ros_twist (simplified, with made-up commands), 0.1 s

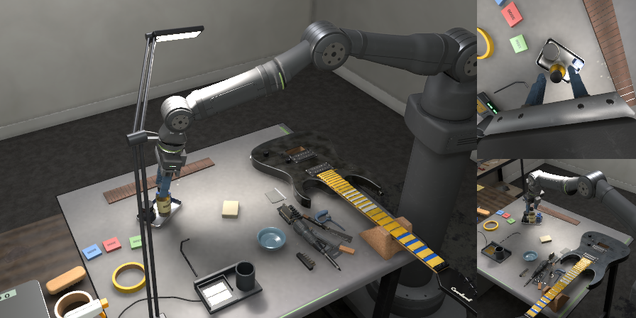R 872 54 101, 27 1 -96, 6 -100 0, 45. Camera 894 1127 967, -17 -79 -59, -98 22 -1

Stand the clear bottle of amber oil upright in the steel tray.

twist: {linear: {x: 0.000, y: 0.000, z: 0.000}, angular: {x: 0.00, y: 0.00, z: 0.00}}
gripper: {position: 0.045}
